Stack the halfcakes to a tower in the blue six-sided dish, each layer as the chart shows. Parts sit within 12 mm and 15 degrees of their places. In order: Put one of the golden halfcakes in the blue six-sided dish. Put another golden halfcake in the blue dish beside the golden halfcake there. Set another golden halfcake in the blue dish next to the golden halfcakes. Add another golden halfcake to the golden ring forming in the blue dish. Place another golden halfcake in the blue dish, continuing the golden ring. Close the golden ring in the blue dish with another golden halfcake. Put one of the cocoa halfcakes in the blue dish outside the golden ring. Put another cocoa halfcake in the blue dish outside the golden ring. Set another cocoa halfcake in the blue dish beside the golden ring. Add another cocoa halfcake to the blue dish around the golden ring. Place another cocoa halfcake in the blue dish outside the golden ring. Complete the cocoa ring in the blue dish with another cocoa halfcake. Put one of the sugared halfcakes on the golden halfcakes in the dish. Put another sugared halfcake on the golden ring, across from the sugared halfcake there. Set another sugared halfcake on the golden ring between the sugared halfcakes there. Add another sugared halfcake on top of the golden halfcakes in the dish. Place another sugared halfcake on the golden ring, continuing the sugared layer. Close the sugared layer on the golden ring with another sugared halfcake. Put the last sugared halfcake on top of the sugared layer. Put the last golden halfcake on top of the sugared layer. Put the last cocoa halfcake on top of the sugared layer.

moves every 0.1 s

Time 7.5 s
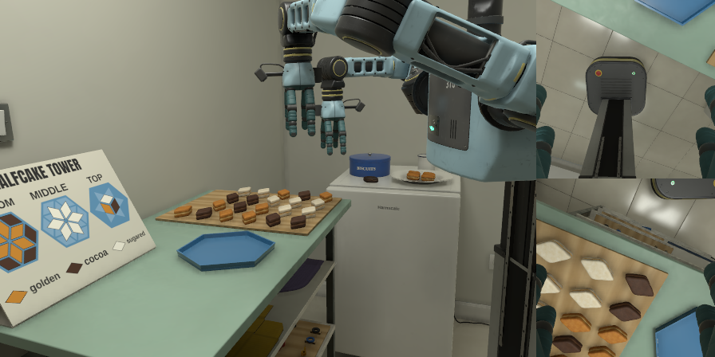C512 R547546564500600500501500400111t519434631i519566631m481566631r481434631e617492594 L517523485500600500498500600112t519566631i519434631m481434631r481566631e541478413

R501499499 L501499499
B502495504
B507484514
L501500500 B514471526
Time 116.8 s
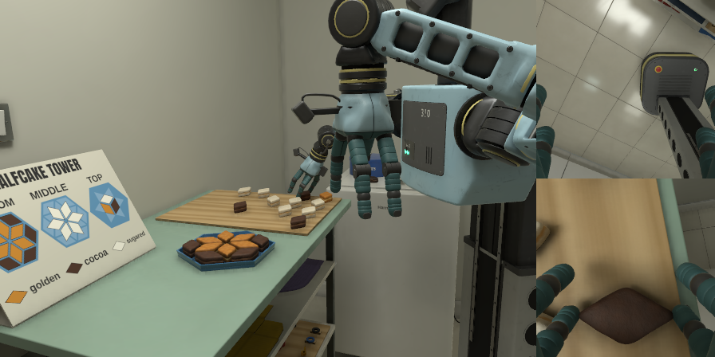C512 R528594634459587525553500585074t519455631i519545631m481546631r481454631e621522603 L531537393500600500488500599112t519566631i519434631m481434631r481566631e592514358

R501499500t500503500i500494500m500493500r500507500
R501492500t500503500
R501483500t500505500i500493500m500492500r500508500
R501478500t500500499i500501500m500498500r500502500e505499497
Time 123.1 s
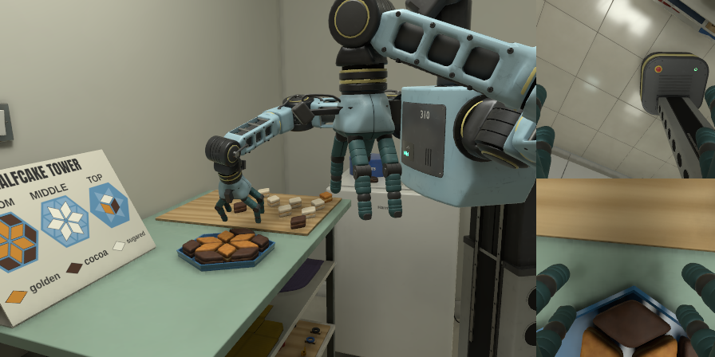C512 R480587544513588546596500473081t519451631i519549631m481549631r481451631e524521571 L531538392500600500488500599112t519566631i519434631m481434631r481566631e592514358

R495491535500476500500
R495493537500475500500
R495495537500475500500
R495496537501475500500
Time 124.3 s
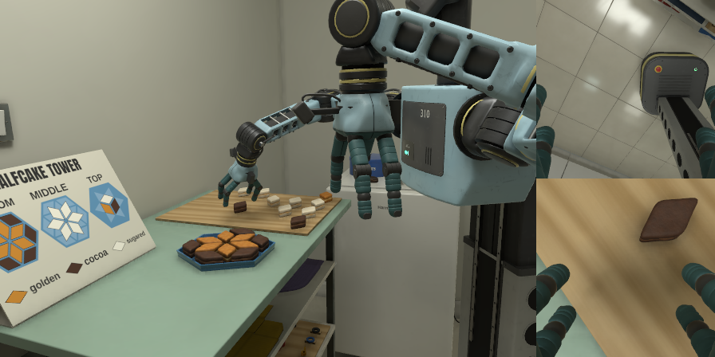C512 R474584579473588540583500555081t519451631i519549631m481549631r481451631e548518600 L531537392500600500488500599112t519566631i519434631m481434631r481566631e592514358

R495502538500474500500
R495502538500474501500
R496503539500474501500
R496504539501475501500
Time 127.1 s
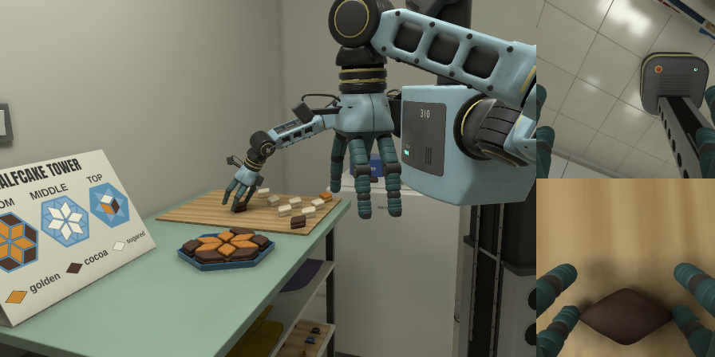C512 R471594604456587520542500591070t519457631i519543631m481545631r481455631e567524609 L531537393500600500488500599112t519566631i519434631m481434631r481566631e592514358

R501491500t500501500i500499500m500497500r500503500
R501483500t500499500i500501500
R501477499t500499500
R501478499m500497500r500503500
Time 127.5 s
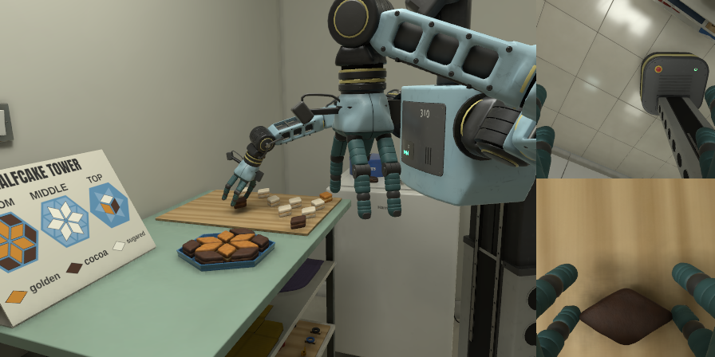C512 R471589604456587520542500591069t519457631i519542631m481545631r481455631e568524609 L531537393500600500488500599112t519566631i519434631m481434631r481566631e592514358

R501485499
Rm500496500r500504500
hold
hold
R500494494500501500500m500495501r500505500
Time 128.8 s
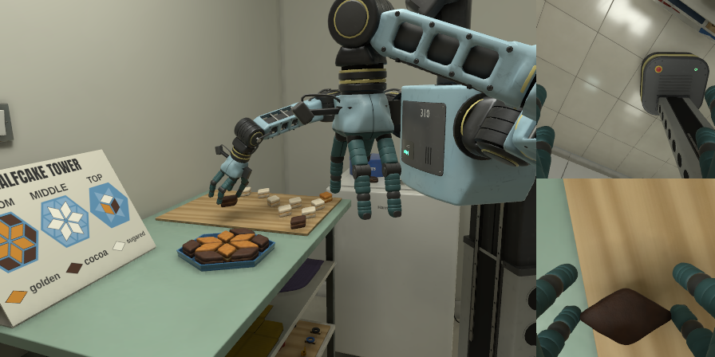C512 R464581576461587529560500580069t519457631i519542631m481544631r481456631e549518600 L531538393500600500488500599112t519566631i519434631m481434631r481566631e592513358

R488499429500515500500r500507500
R488501429500515500500
R488503430500514500500
R489505436500513500500m500493499
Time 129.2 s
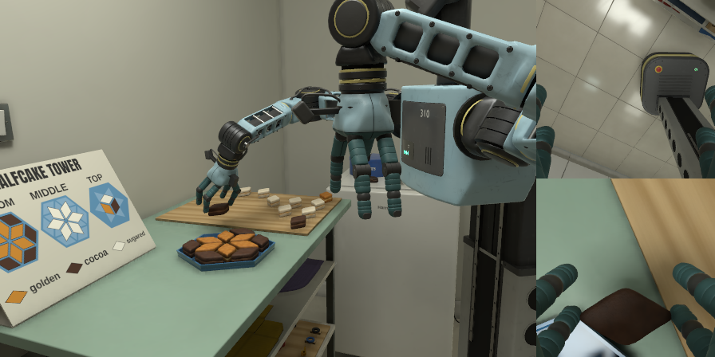C512 R459582554467587536573499569069t519457631i519542631m481544631r481456631e532516585 L531537392500600500488500599112t519566631i519434631m481434631r481566631e592513358

R491507444499511501500r500507500
R494509458499508501500r500508500
R496511470499506501500
R498515484
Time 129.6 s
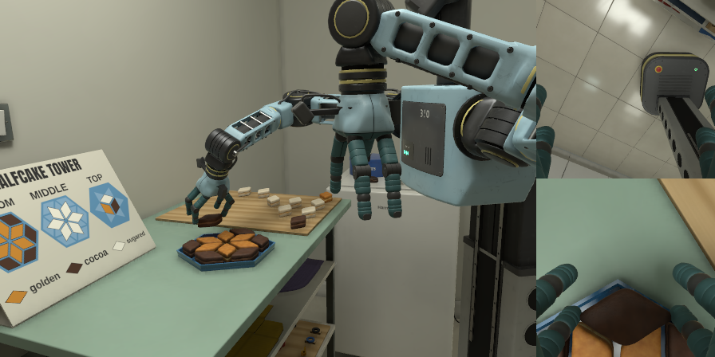C512 R456585538471587539580500560069t519457631i519542631m481544631r481456631e524518570 L531538392500600500488500599112t519566631i519434631m481434631r481566631e592514358

R499520493m500493500
R501523499
R501523501r500509500
R501518501
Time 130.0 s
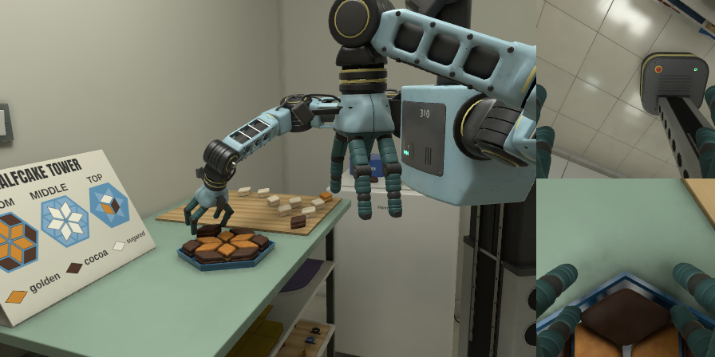C512 R455592536471587539581500559069t519457631i519542631m481544631r481456631e522522567 L531538392500600500488500599112t519566631i519434631m481434631r481566631e592514358

R501513501t500494500i500506500m500499501r500503501
Ri500507500m500500501r500501501
Rm500500501r500500501
Rm500500501r500500501
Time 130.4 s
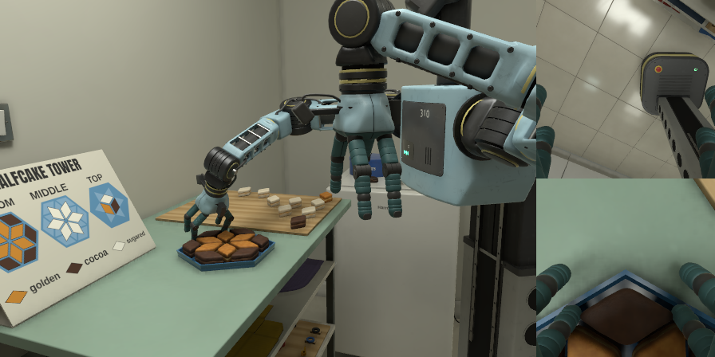C512 R455595536471587539581500559080t519452631i519548631m481546631r481456632e522523567 L531538392500600500488500599112t519566631i519434631m481434631r481566631e592514358

Rm500501501r500499501
R501500501r500499500
Rm500502500r500498500
Rm500502499r500497499
Rm500502499r500497499
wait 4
R501499502
hold
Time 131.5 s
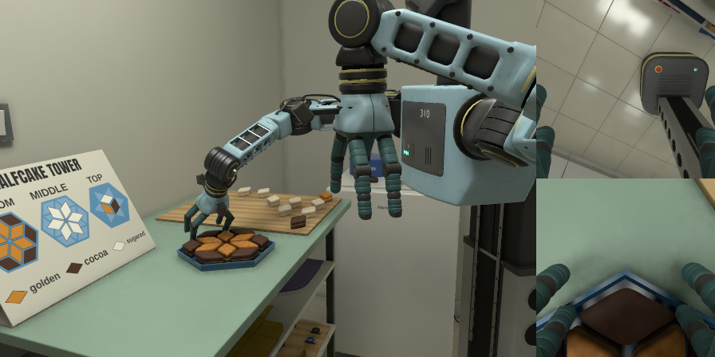C512 R455595536471587539581500559081t519451631i519549631m481549631r481451631e522523567 L531538392500600500488500599112t519566631i519434631m481434631r481566631e592514358

hold
hold
hold
R501491501
R501482503
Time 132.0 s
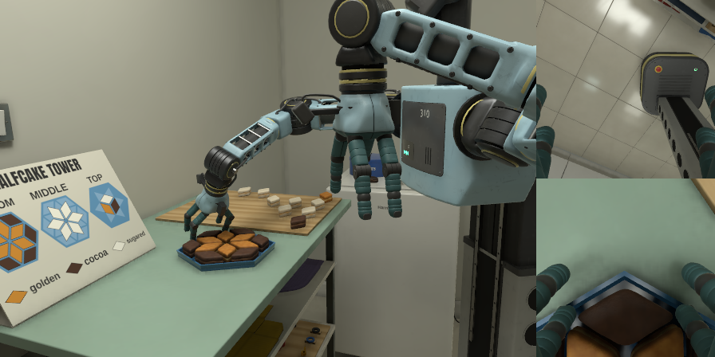C512 R455594536471587539581500559081t519451631i519549631m481549631r481451631e522523567 L531538392500600500488500599112t519566631i519434631m481434631r481566631e592514358

R503476515500499500500e505485513
R504477530500498500500
R506481549500496500500
R507486561500495500500
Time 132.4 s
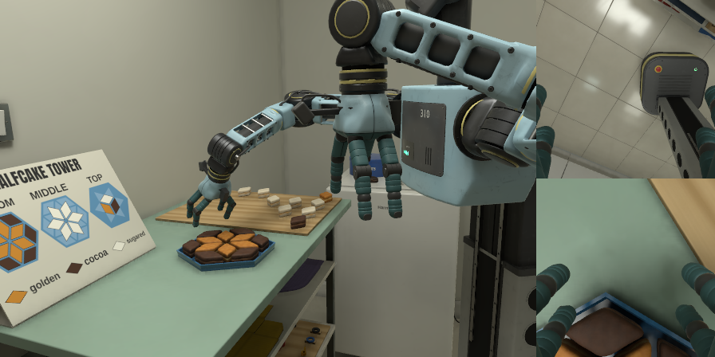C512 R457587546470587538579500562081t519451631i519549631m481549631r481451631e526518574 L531538392500600500488500599112t519566631i519434631m481434631r481566631e592514358

R508490569500495500500
R509493572500495499500
R509495572500495499500
R509496572500494500500
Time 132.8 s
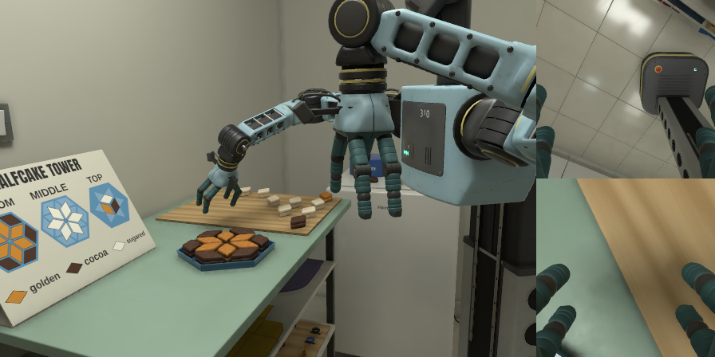C512 R460585569468588536575500566081t519451631i519549631m481549631r481451631e537518590 L531537393500600500488500599112t519566631i519434631m481434631r481566631e592514358

R509497571500494500500
R509498571500494500500
R509498572501495500500
R509499572501495500500
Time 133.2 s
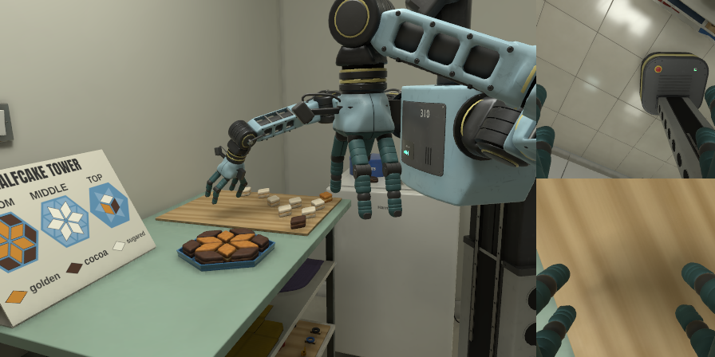C512 R463584592466588533570500571081t519451631i519549631m481549631r481451631e550520601 L531537393500600500488500599112t519566631i519434631m481434631r481566631e592514358

R509499572501495500500
R509500571500495500500
R509501571500495501500
R509501571500495501500
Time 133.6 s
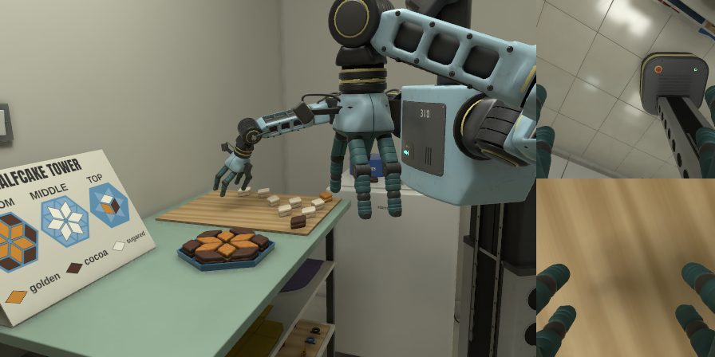C512 R466584615464588531566500575081t519451631i519549631m481549631r481451631e560522607 L531537393500600500488500599112t519566631i519434631m481434631r481566631e592514358

R509502571501494501500
R509502571501495500500
R509504571501495500500
R508504570501495500500
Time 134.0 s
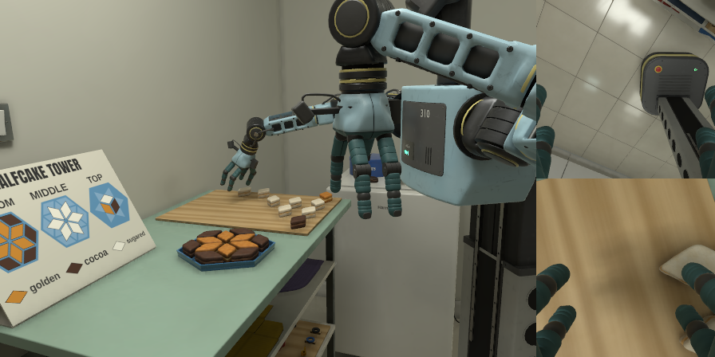C512 R470586638462588529561500579081t519451631i519549631m481549631r481451631e565523608 L531537393500600500488500599112t519566631i519434631m481434631r481566631e592514358

R508506563501496501500
R507506553501497501500e487499495 Le499500501
R505506539
R503504527
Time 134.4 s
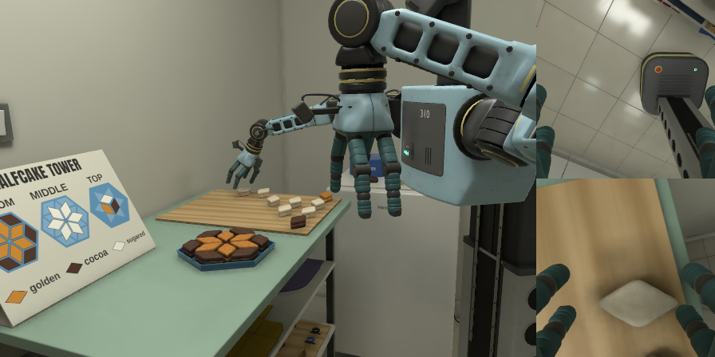C512 R472588655461588528558500581081t519451631i519549631m481549631r481451631e562523607 L531537393500600500488500599112t519566631i519434631m481434631r481566631e592514358

R502502515
R502500506500500500500
hold
hold
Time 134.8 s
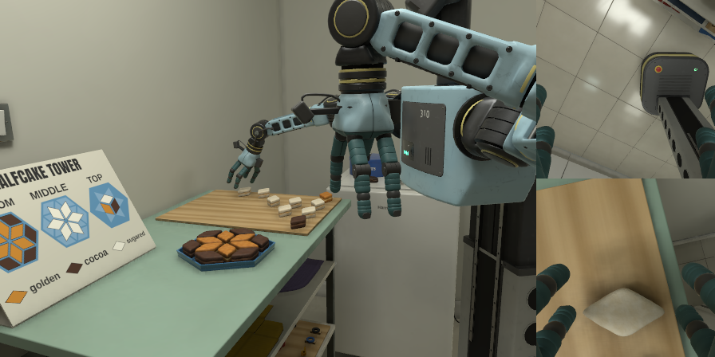C512 R473589658461588528558500581081t519451631i519549631m481549631r481451631e560523606 L531537393500600500488500599112t519566631i519434631m481434631r481566631e592514358

R501499499
hold
R501503499
R501510499
R501514498500499500500
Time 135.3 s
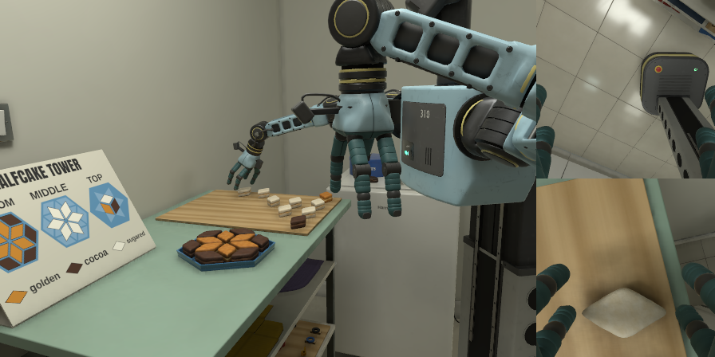C512 R473590658461588528558500581081t519451631i519549631m481549631r481451631e559524606 L531537393500600500488500599112t519566631i519434631m481434631r481566631e592514358

R501515499
R502512499t500505500i500496500m500495500r500505500
hold
R501503499i500496500m500495500
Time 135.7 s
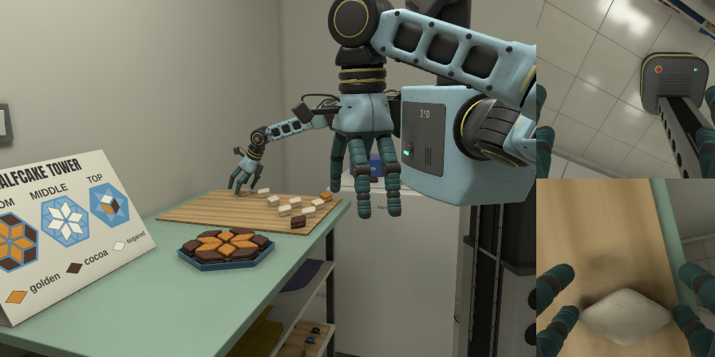C512 R473594658461588527557500582074t519456631i519546631m481546631r481454631e558525605 L531537393500600500488500599112t519566631i519434631m481434631r481566631e592514358

R501500499t500501500i500499500m500498500r500502500
R501495499t500504500i500494500m500493500r500507500
R501486499
R501479499t500505500i500493500m500492500r500508500
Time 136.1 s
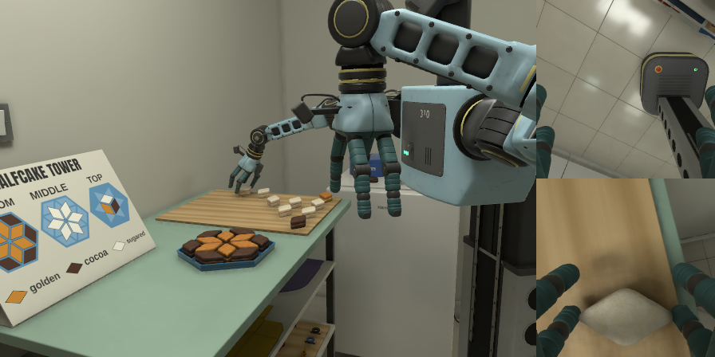C512 R473592658461588527557500582066t519459631i519541631m481544631r481455631e558525606 L531537393500600500488500599112t519566631i519434631m481434631r481566631e592514358

R501476499t500498500i500501500m500498500r500502500
R502480500r500502500
hold
Rm500497500r500503500
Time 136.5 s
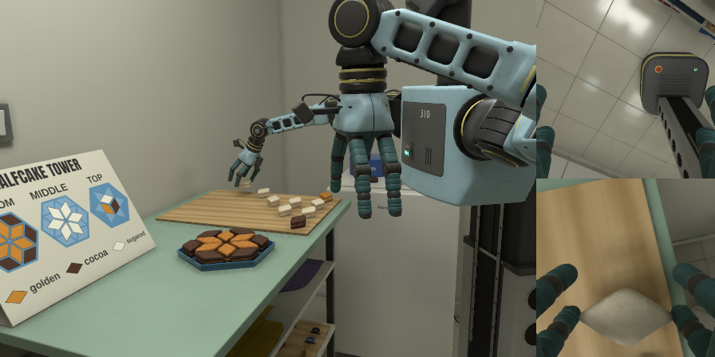C512 R473587658461588527557500582069t519457631i519542631m481545631r481455631e560523606 L531537393500600500488500599112t519566631i519434631m481434631r481566631e592514358

hold
Rr500504500
Rm500496500
hold
Rr500505500
R501498498m500495500
R501498497
hold
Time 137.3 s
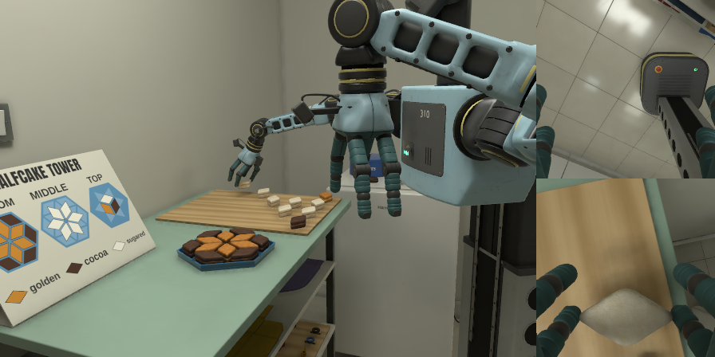C512 R473587658461588527557500582069t519457631i519543631m481544631r481456631e560523606 L531537393500600500488500599112t519566631i519434631m481434631r481566631e592514358

Rr500505500
Rm500494500r500506500
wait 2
R501492494501501500500m500494501
R500486486500502500500r500506501
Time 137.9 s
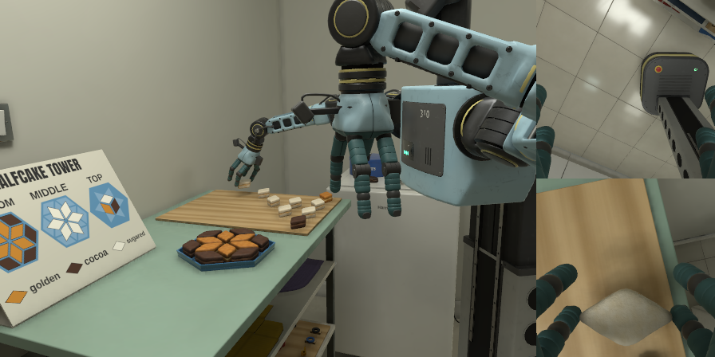C512 R472586657461588528558500582069t519457631i519543631m481544631r481456631e561523607 L531537393500600500488500599112t519566631i519434631m481434631r481566631e592514358

R499482472500505500500r500507501
R498482459500507500500m500493500
R497483446500509500500r500507500
R496484437500511500500
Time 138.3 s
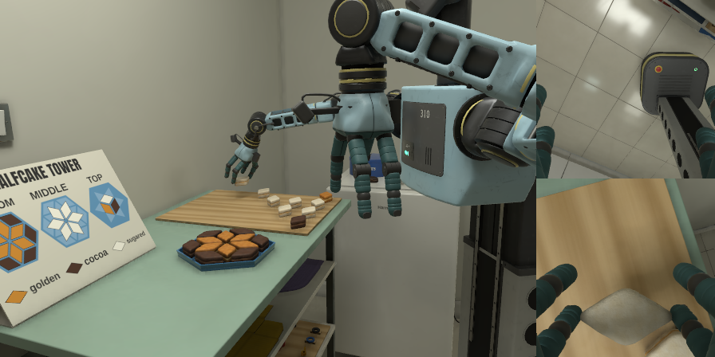C512 R471581644463588531564500577069t519457631i519543631m481544631r481456632e565522608 L531537393500600500488500599112t519566631i519434631m481434631r481566631e592514358

R496487431500512500500
R496489428500513500500m500493500
R495491427500513500500
R496493427500513500500m500492500e477490489
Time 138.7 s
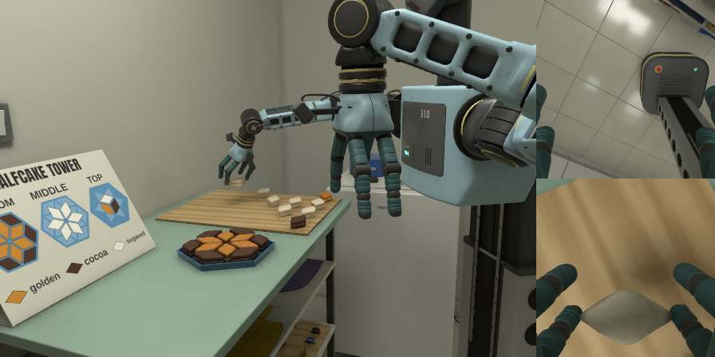C512 R469577621468587536574500567069t519457631i519543631m481544631r481456631e563521608 L531537393500600500488500599112t519566631i519434631m481434631r481566631e592514358

R495495427500512500500r500507499
R496495427500512500500m500492499
R496496427499512499500r500508499
R496497427499513499500
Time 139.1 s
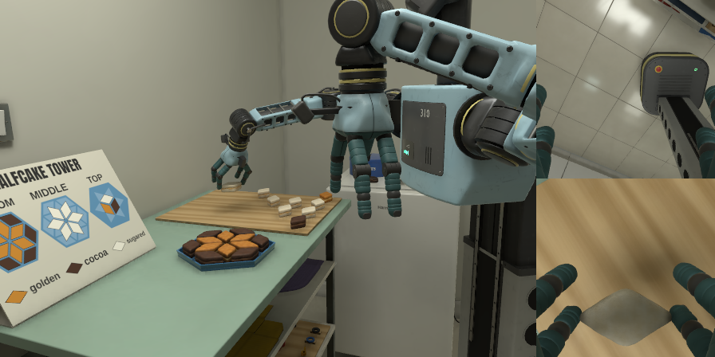C512 R466576598473587540583500556069t519457631i519543631m481544631r481456631e554518603 L531537393500600500488500599112t519566631i519434631m481434631r481566631e592513358

R496498427499513499500
R496498427500512500500m500492500r500508500e458490464
R496499428500512500500
R496498428500512500500
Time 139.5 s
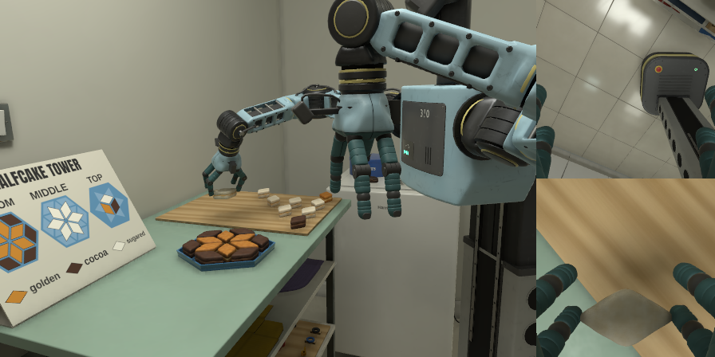C512 R463575574479587544590500544069t519457631i519543631m481544631r481457631e540515593 L531538393500600500488500599112t519566631i519434631m481434631r481566631e592513358

R496499428499512500500
R496500428499512500500m500491500
R496501428499512500500
R496502428500512500500r500508501
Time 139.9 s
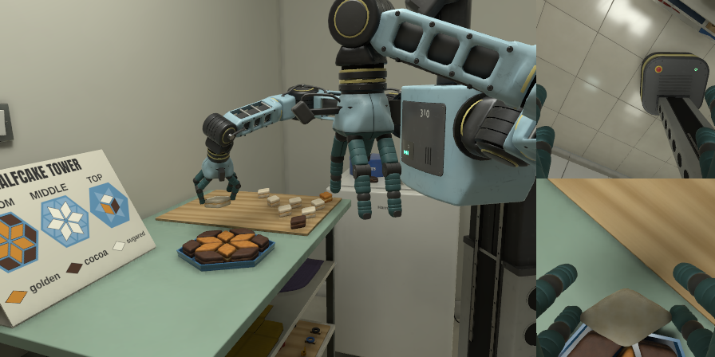C512 R461575551486588546595500530069t519457631i519543631m481544631r481456631e528514577 L531538392500600500488500599112t519566631i519434631m481434631r481566631e592513358

R496503428500512500500
R496504429500512500500r500509501
R497505435499511500500
R498506444499509501500r500509500
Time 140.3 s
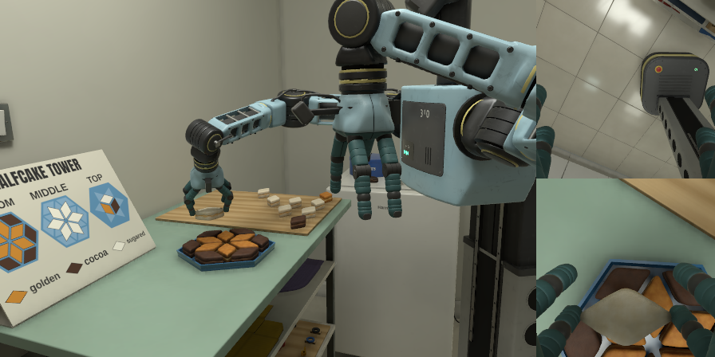C512 R459577528493588548599499517069t519457631i519543631m481543631r481456632e519517556 L531538392500600500488500599112t519566631i519434631m481434631r481566631e592513358

R499506457499507501500m500491501
R499508469500505501500
R500513483
R500519493m500491500
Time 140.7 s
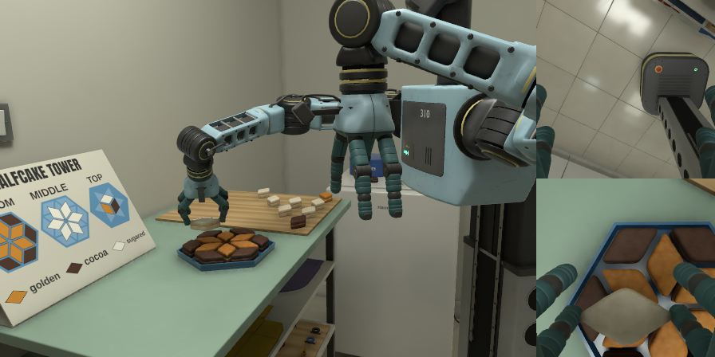C512 R458580518495587548599499511069t519457631i519543631m481543632r481456632e518520542 L531538392500600500488500599112t519566631i519434631m481434631r481566631e592513358

R501523500r500510499
R501523501
R501519502
R501513501t500494500i500506500m500497500r500503500
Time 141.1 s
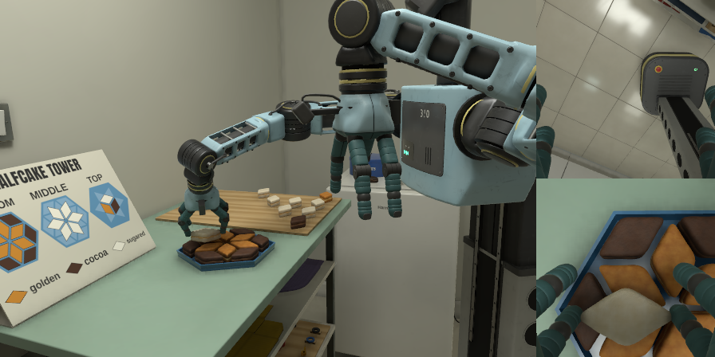C512 R458587517495587548599500512070t519457631i519543631m481543632r481457631e518524540 L531538392500600500488500599112t519566631i519434631m481434631r481566631e592513358

Rm500498500r500502500
Rm500499500r500501501
Rm500499500r500500501
Rm500501500r500500501
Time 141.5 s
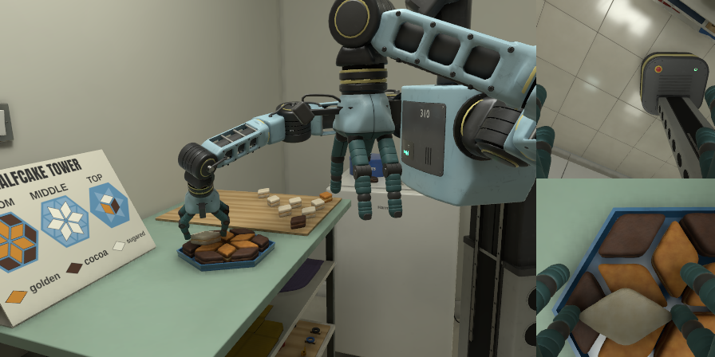C512 R458589517494587548599500512081t519451631i519548631m481544631r481455632e518525540 L531538392500600500488500599112t519566631i519434631m481434631r481566631e592513358

Rr500499500
Rm500502500
Rm500502500r500499500
Rm500503500r500498500
Rr500497500
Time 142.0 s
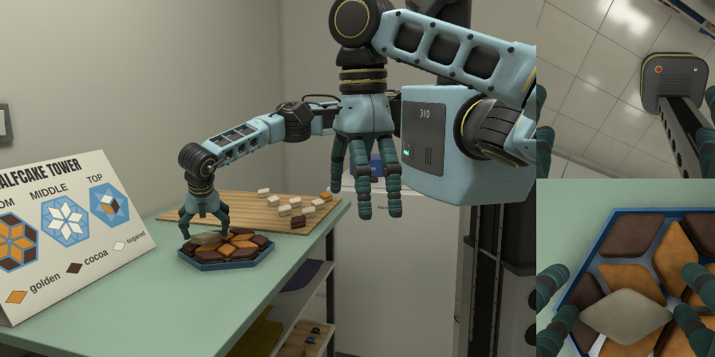C512 R458589517494587548599500512081t519451631i519548631m481548631r481452632e518525540 L531538392500600500488500599112t519566631i519434631m481434631r481566631e592513358

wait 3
R501500503
hold
hold
R502500502
hold
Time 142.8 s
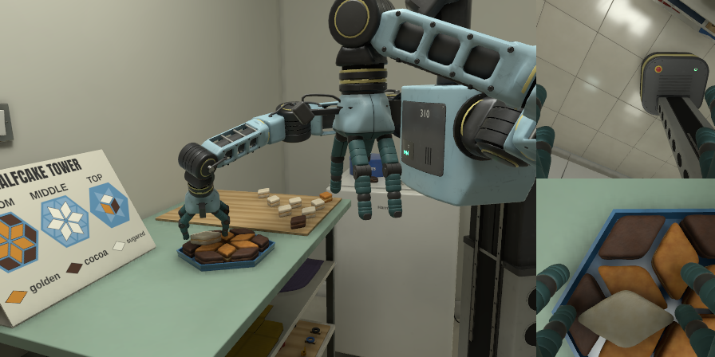C512 R458589518494587548599500512081t519451631i519548631m481548631r481451632e518525540 L531538392500600500488500599112t519566631i519434631m481434631r481566631e592513358

hold
hold
R501491501
R502483504500499500500
R506477515500495500500
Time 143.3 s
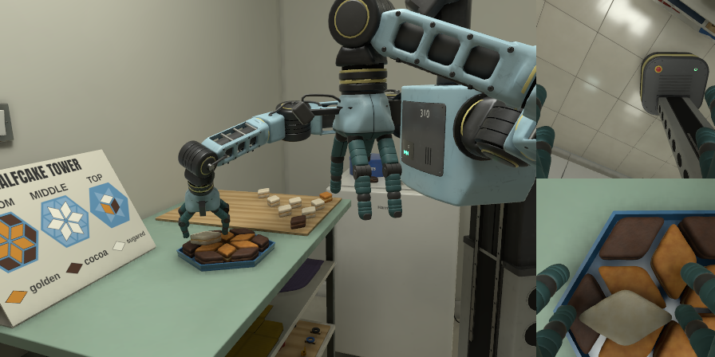C512 R458587518494587548599500512081t519451631i519548631m481548631r481451632e518524541 L531538392500600500488500599112t519566631i519434631m481434631r481566631e592513358

R511478529500489500500
R516483546500483500500e506478565
R521488557500479500500
R525493564500477499500
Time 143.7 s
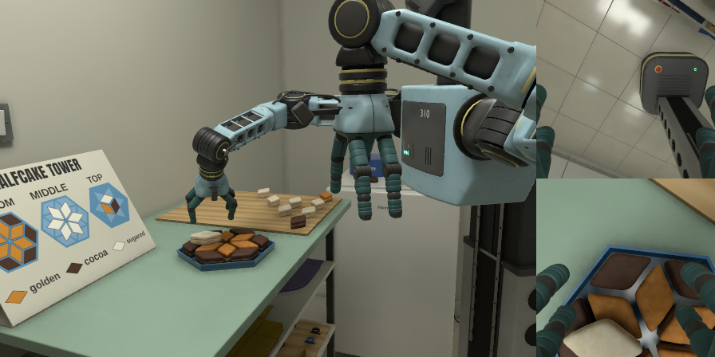C512 R462581529486587547596501527081t519451631i519548631m481548631r481451632e520517559 L531538392500600500488500599112t519566631i519434631m481434631r481566631e592513358

R526495566500476499500
R526498566500476499500
R526499566500476499500
R526500566500476499500
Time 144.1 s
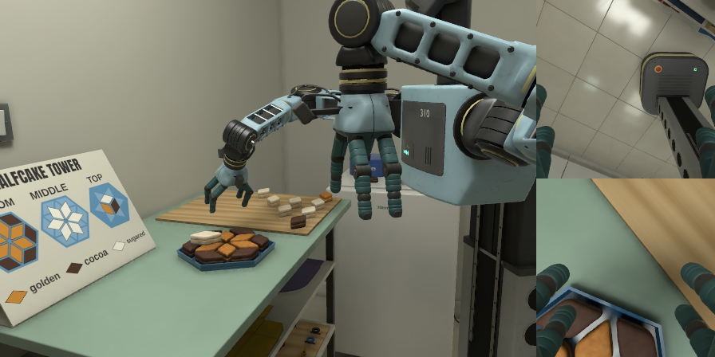C512 R470580550474587541585501553081t519451631i519548631m481548631r481451632e533514585 L531538392500600500488500599112t519566631i519434631m481434631r481566631e592513358

R527500566500476499500
R527501566500475499500
R527502566500476500500
R527503567500476500500
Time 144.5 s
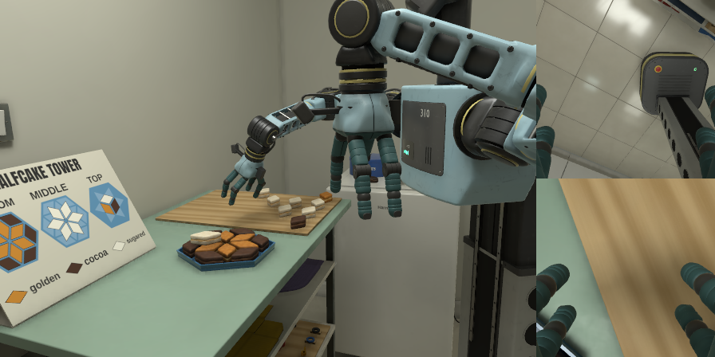C512 R479580571464588532567500574081t519451631i519548631m481548631r481451632e555518604 L531537393500600500488500599112t519566631i519434631m481434631r481566631e592513358

R527504567501476500500
R528505568501476500500
R528507568501476500500e576526511
R528509568501477500500e571524504
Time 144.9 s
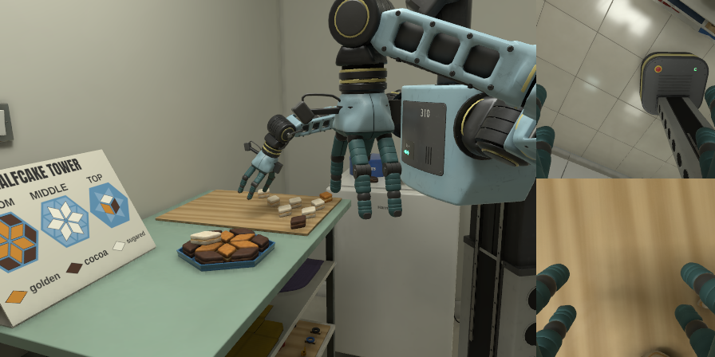C512 R488582593457588521544500590081t519451631i519548631m481548631r481451632e582526611 L531537393500600500488500599112t519566631i519434631m481434631r481566631e592513358

R527511566500478500500e559521498
R524513559500482500500e546514496
R521513550500486500500e532511495
R515512537501491500500
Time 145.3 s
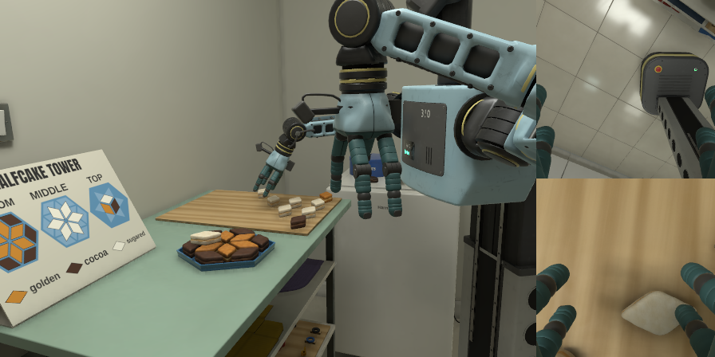C512 R496586612453588511524501597081t519451631i519548631m481548631r481451632e599532610 L531537393500600500488500599112t519566631i519434631m481434631r481566631e592514358

R510510524501494500500
R506507513
hold
hold
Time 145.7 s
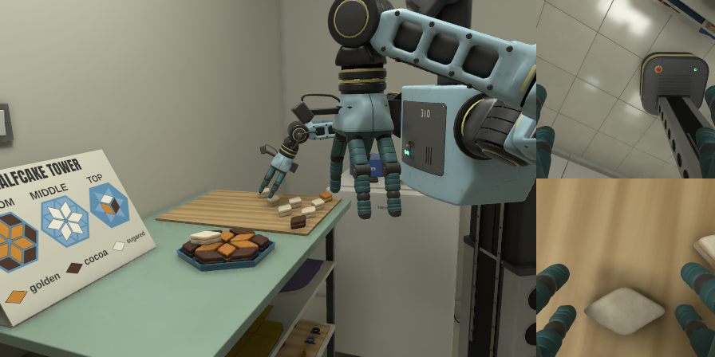C512 R499588618453588509519500598081t519451631i519548631m481548631r481451632e601533609 L531537393500600500488500599112t519566631i519434631m481434631r481566631e592513358

hold
hold
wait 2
R501499498
hold
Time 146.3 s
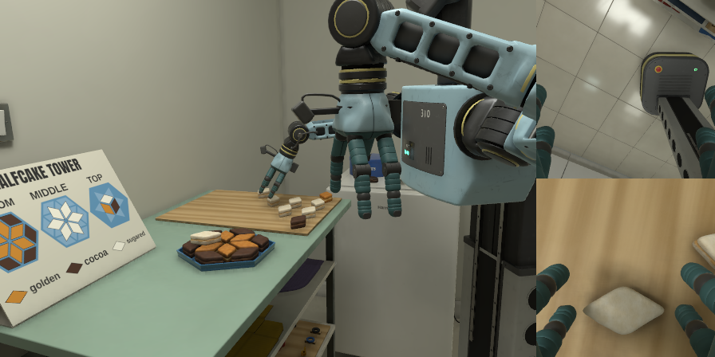C512 R499588618453588509519500598081t519451631i519548631m481548631r481451632e601533609 L531537393500600500488500599112t519566631i519434631m481434631r481566631e592513358

R500499498
hold
hold
hold
R501507499
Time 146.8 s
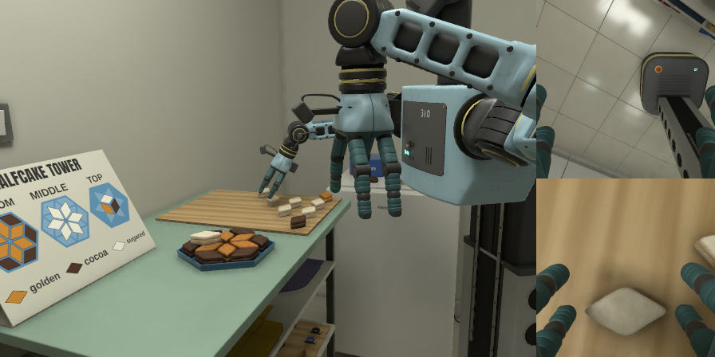C512 R499588618453588509519500598081t519451631i519548631m481548631r481451632e601533609 L531537393500600500488500599112t519566631i519434631m481434631r481566631e592513358

R502513499
R502516499
R501514499t500505500i500496500m500496500r500503500
R501510500
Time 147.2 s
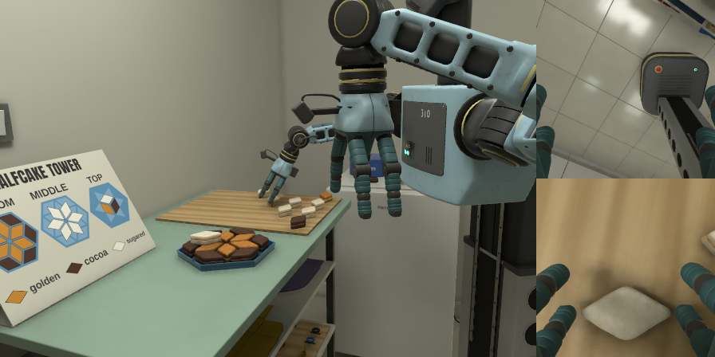C512 R499593618453588509519500598079t519452631i519548631m481548631r481452632e601532610 L531537393500600500488500599112t519566631i519434631m481434631r481566631e592513358

Rt500505500i500496500
Ri500497500m500497500r500503500
R501499500
R501491500t500501500m500499500r500501500
